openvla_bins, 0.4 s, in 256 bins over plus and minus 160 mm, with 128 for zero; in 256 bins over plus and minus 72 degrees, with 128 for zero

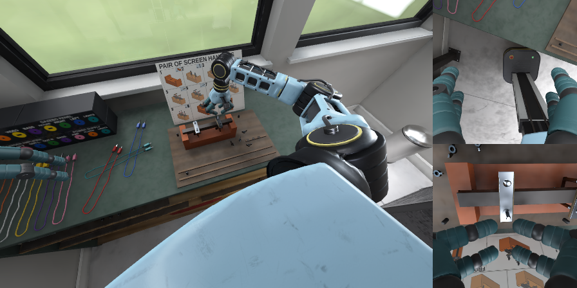R 6 -147 672, -8 52 85, -95 22 -23, 15, tips 19 -15 108, 19 16 109, -19 16 109, -19 -16 108. L -342 78 245, 0 52 85, 81 -50 31, 112, tips 19 66 131, 19 -66 131, -19 -66 131, -19 66 131. Base. Head -36 58. Camera 630, 0 -52 -85

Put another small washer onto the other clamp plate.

202 141 120 128 131 127 21 128 127 130 128 129 130 128 130 130 128 126 130 128 128 128 128 128 128 255 128 128 128 128 128 128 128 128 128 128 128 128 128 128 128 128 128
